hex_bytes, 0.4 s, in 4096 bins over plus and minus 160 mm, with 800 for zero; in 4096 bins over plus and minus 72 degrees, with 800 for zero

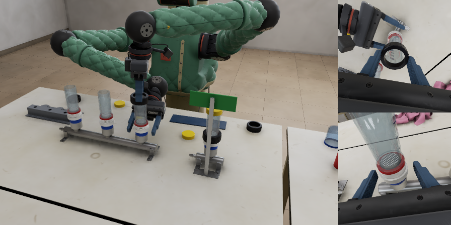R -90 524 846, -22 36 -91, -97 0 23, 75. L -90 388 845, -5 100 0, 1 0 -100, 55. Base. Camera 612, 0 48 88, 100 -1 0

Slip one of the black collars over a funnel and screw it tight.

7FC80280B7F780180FA1C8068088668057DC7F398F8018007FF
